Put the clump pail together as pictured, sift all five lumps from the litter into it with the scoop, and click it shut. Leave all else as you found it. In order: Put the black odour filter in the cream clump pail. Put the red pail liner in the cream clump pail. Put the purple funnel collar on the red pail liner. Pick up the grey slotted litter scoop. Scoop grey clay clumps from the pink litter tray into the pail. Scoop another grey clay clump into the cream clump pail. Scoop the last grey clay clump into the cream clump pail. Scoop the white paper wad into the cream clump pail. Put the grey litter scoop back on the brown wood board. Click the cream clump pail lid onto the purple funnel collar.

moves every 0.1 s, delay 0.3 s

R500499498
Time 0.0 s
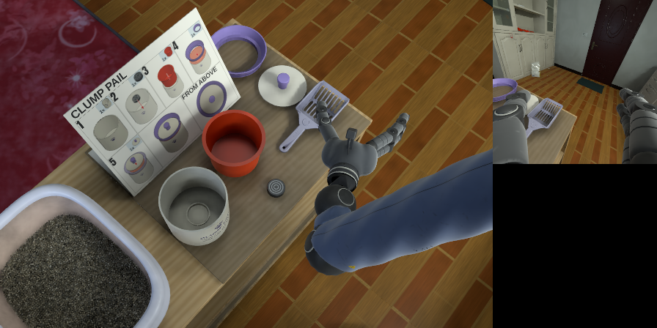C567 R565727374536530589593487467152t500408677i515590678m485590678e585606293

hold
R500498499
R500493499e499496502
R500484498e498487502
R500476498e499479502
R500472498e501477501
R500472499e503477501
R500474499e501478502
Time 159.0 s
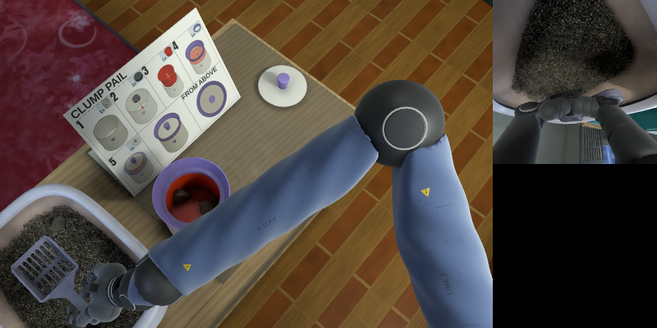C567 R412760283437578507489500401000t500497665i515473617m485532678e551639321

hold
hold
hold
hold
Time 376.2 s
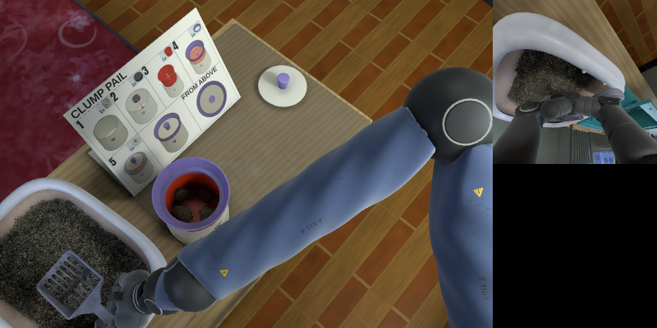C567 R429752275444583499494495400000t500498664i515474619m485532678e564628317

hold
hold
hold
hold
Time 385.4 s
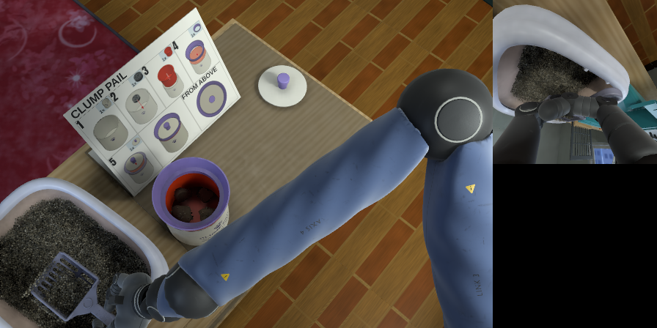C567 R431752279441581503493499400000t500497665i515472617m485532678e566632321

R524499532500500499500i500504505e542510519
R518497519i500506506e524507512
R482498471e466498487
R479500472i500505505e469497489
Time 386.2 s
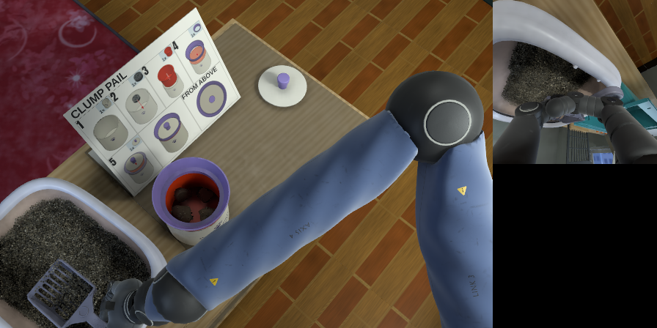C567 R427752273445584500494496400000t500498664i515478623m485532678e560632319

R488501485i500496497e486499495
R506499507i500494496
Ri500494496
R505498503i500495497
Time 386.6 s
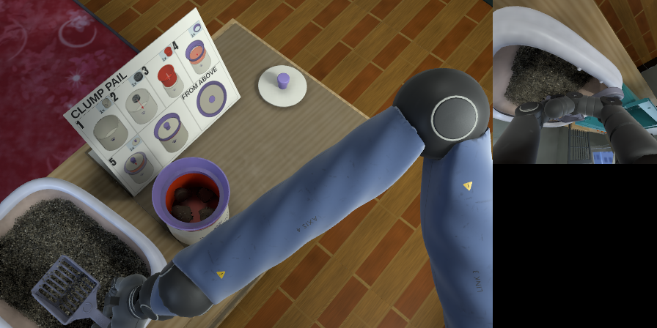C567 R427752273445583500494496400000t500498664i515477620m485532678e562632320

Ri500498498
Ri500501500
hold
hold
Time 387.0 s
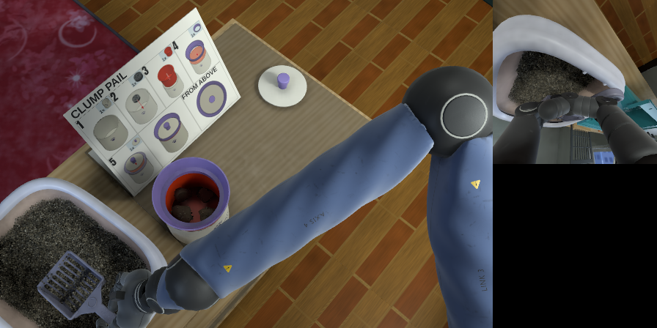C567 R430752276444583499494495400000t500498664i515472618m485532678e565633321

hold
R500499499
hold
hold
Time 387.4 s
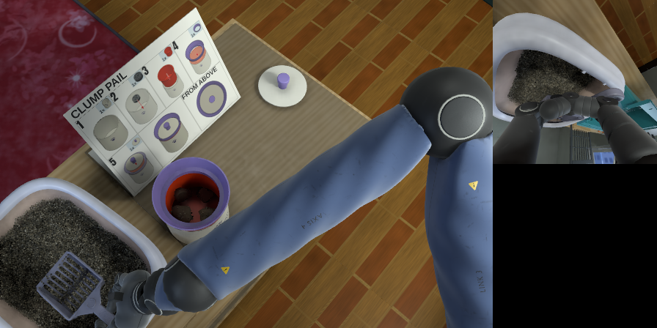C567 R429752275444583500494495400000t500498664i515473618m485532678e565633321

hold
hold
hold
hold
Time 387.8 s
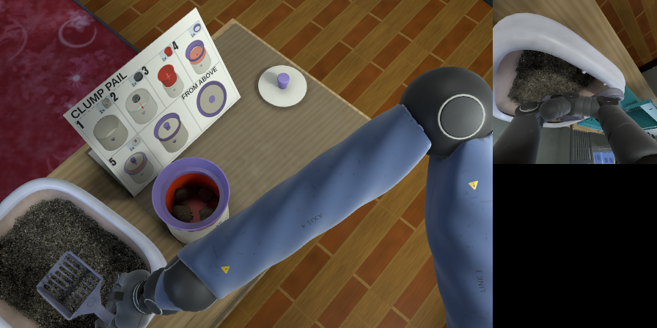C567 R429752275444583500494495400000t500498664i515473618m485532678e565633321

hold
hold
hold
hold
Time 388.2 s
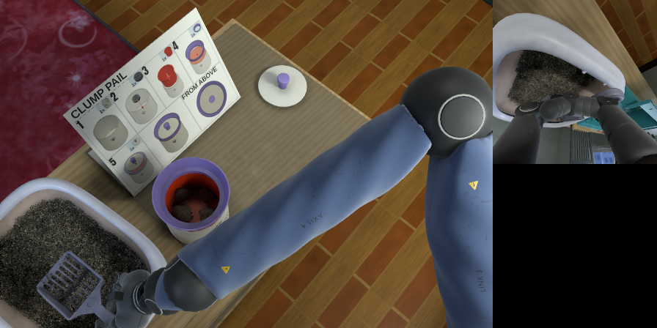C567 R429752275444583500494495400000t500498664i515473618m485532678e565633321

hold
hold
hold
hold
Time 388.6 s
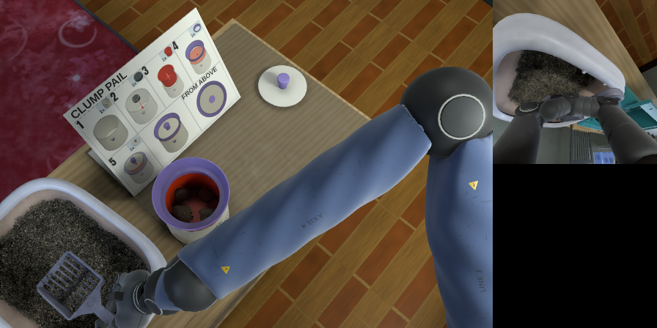C567 R429752275444583500494495400000t500498664i515473618m485532678e565633321

hold
hold
hold
hold
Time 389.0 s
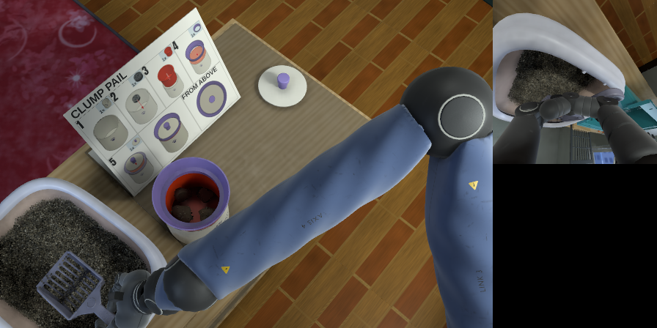C567 R429752275444583500494495400000t500498664i515473618m485532678e565633321

hold
hold
hold
hold
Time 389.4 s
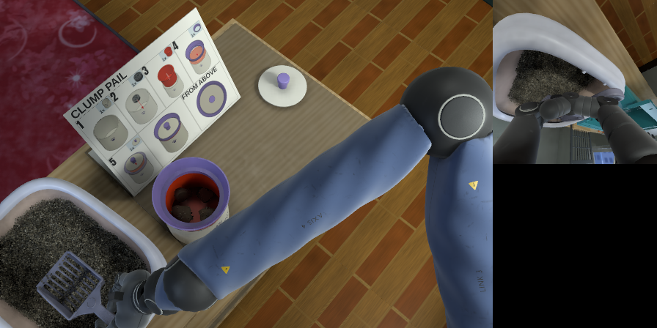C567 R429752275444583500494495400000t500498664i515473618m485532678e565633321

hold
hold
hold
hold
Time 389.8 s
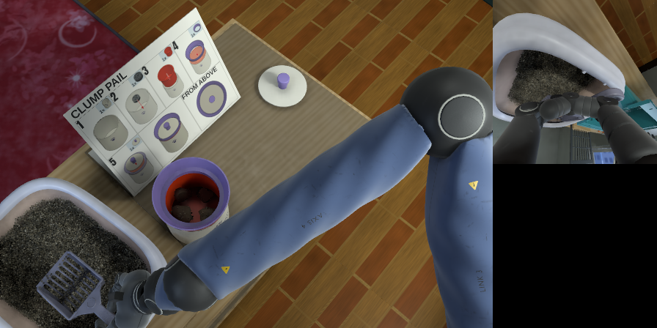C567 R429752275444583500494495400000t500498664i515473618m485532678e565633321

hold
hold
hold
hold
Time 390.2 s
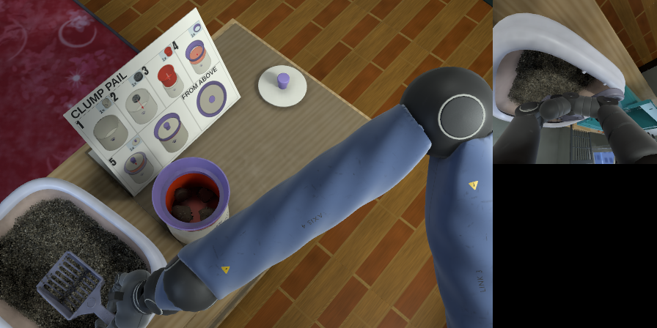C567 R429752275444583500494495400000t500498664i515473618m485532678e565633321

hold
hold
hold
hold
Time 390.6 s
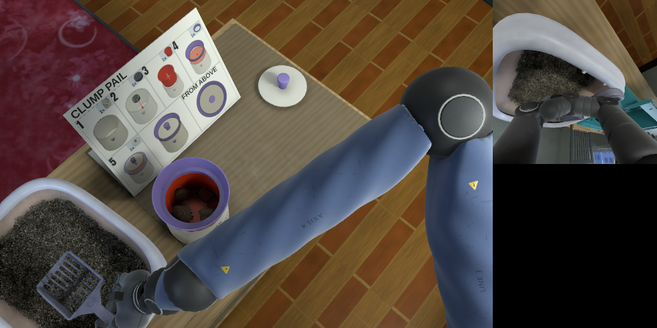C567 R429752275444583500494495400000t500498664i515473618m485532678e565633321

hold
hold
hold
hold
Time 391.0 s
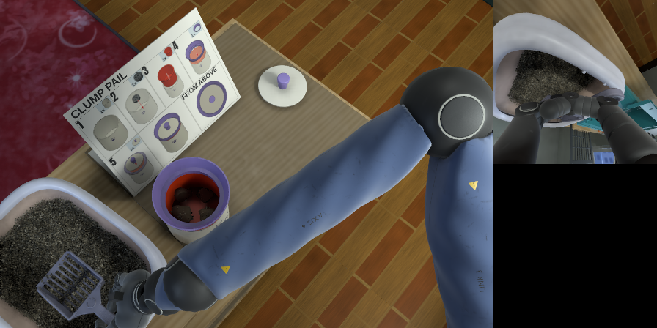C567 R429752275444583500494495400000t500498664i515473618m485532678e565633321

hold
hold
hold
hold
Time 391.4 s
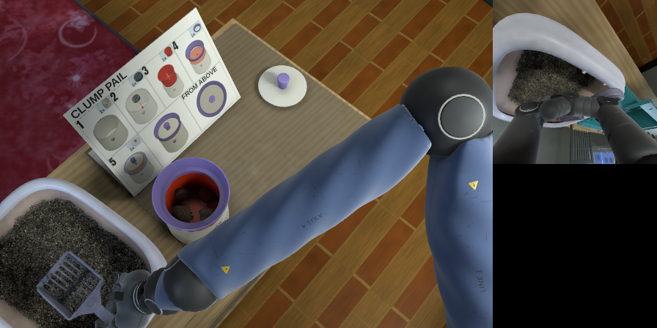C567 R429752275444583500494495400000t500498664i515473618m485532678e565633321

hold
hold
hold
hold
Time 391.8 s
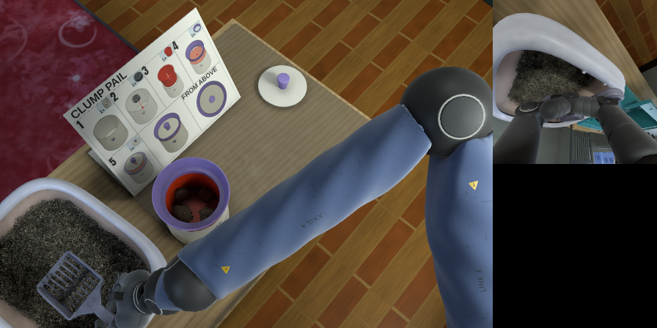C567 R429752275444583500494495400000t500498664i515473618m485532678e565633321

hold
hold
hold
hold
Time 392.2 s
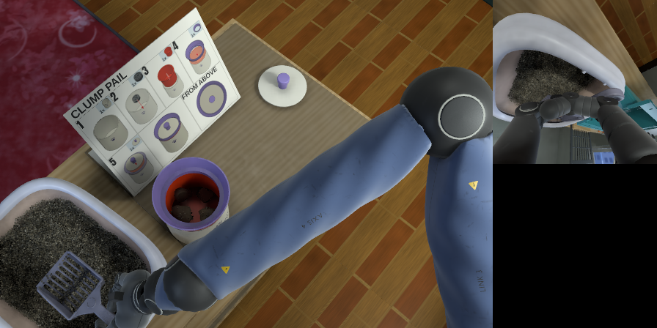C567 R429752275444583500494495400000t500498664i515473618m485532678e565633321

hold
hold
hold
hold
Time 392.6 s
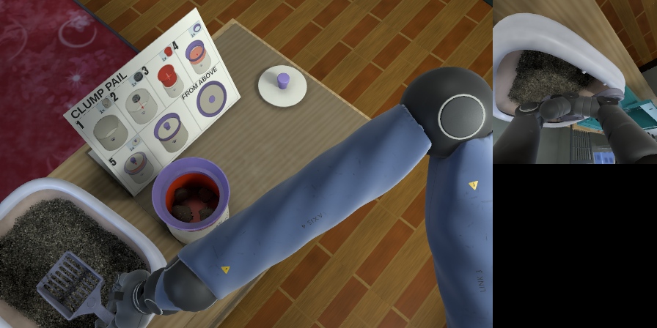C567 R429752275444583500494495400000t500498664i515473618m485532678e565633321

hold
hold
hold
hold
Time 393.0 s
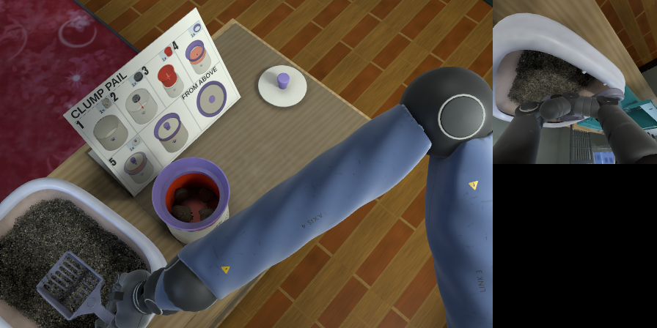C567 R429752275444583500494495400000t500498664i515473618m485532678e565633321

hold
hold
hold
hold
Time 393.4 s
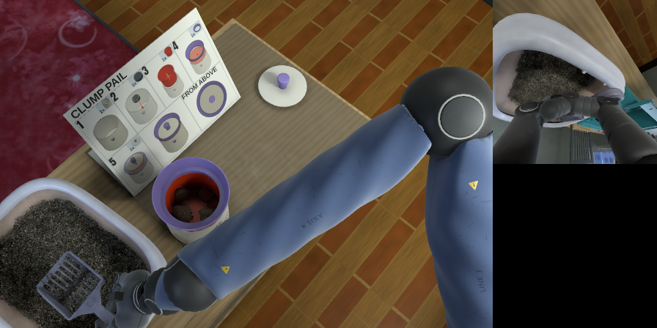C567 R429752275444583500494495400000t500498664i515473618m485532678e565633321

hold
hold
hold
hold
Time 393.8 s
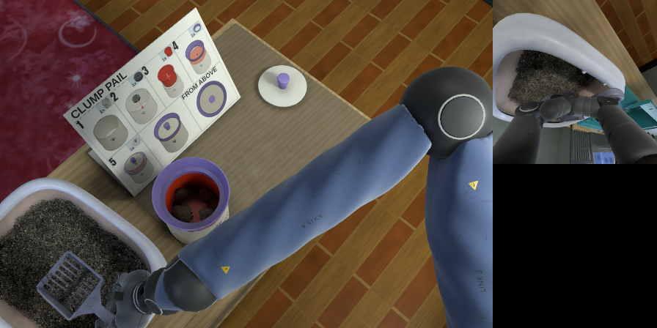C567 R429752275444583500494495400000t500498664i515473618m485532678e565633321

hold
hold
hold
hold
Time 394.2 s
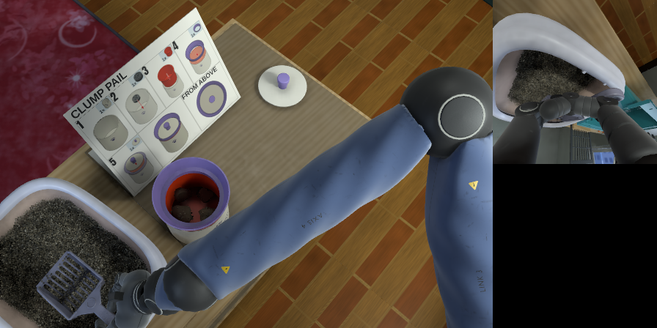C567 R429752275444583500494495400000t500498664i515473618m485532678e565633321

hold
hold
hold
hold
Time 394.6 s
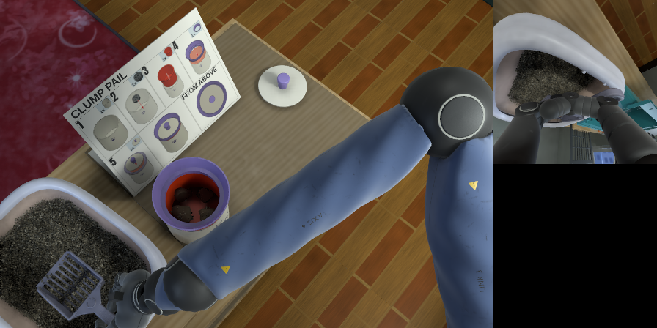C567 R429752275444583500494495400000t500498664i515473618m485532678e565633321

hold
hold
hold
hold
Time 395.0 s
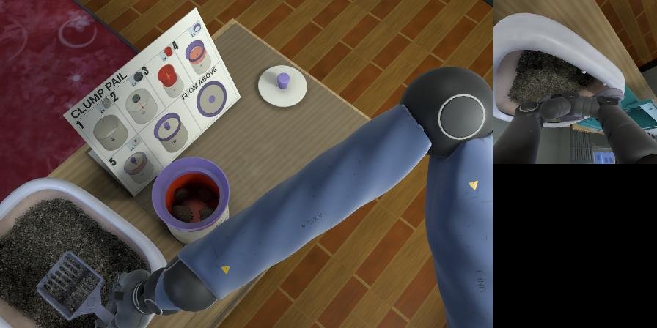C567 R429752275444583500494495400000t500498664i515473618m485532678e565633321

hold
hold
hold
hold
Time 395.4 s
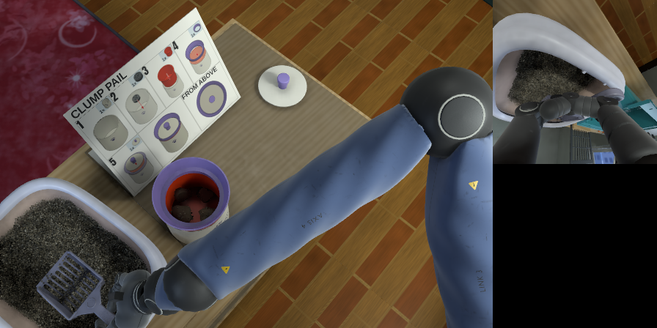C567 R429752275444583500494495400000t500498664i515473618m485532678e565633321

hold
hold
hold
hold
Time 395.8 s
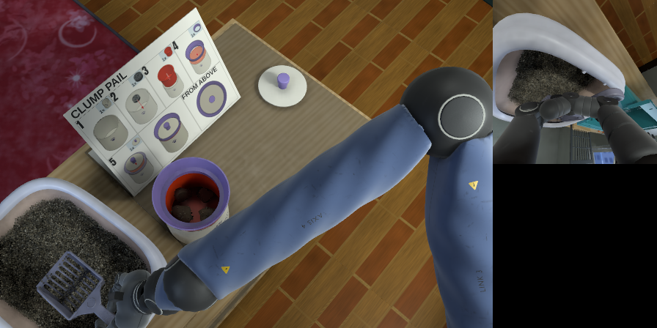C567 R429752275444583500494495400000t500498664i515473618m485532678e565633321

hold
hold
hold
hold
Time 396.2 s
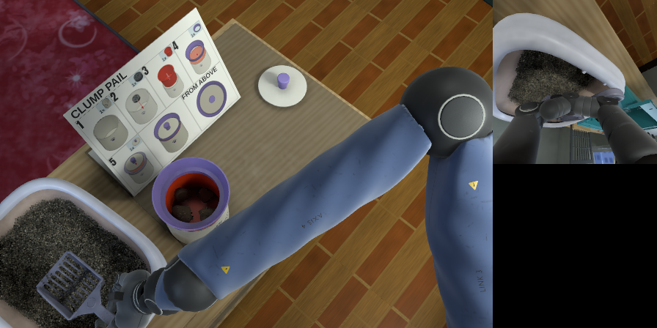C567 R429752275444583500494495400000t500498664i515473618m485532678e565633321

hold
hold
hold
hold
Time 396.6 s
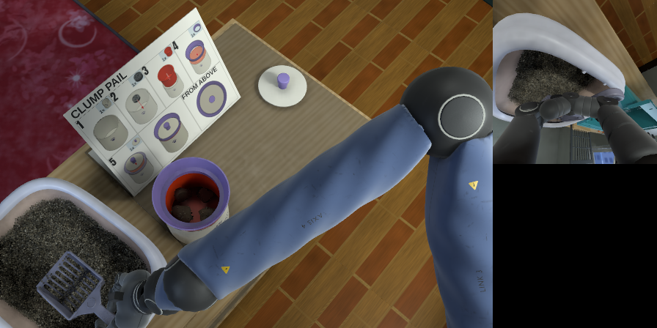C567 R429752275444583500494495400000t500498664i515473618m485532678e565633321

hold
hold
hold
hold
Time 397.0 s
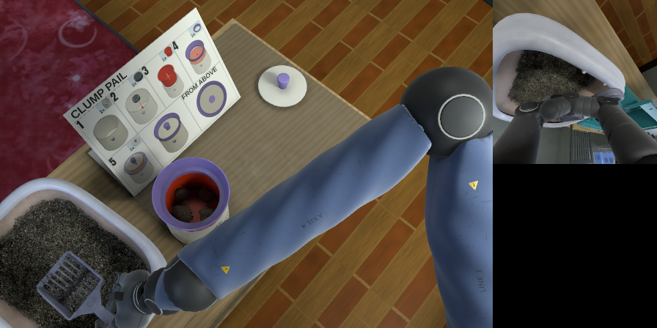C567 R429752275444583500494495400000t500498664i515473618m485532678e565633321

hold
hold
hold
hold
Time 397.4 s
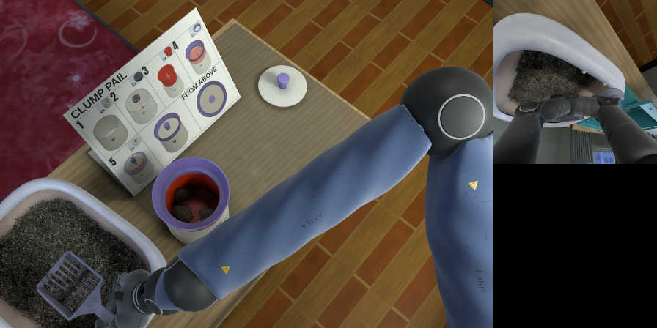C567 R429752275444583500494495400000t500498664i515473618m485532678e565633321

hold
hold
hold
hold
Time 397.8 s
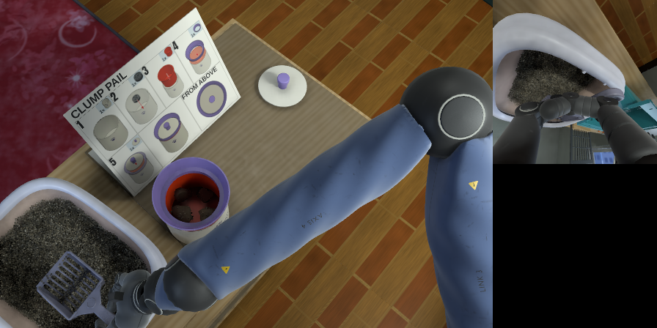C567 R429752275444583500494495400000t500498664i515473618m485532678e565633321

hold
hold
hold
hold
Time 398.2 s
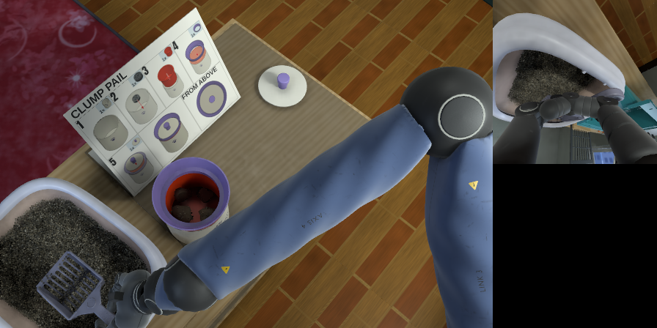C567 R429752275444583500494495400000t500498664i515473618m485532678e565633321

hold
hold
hold
hold
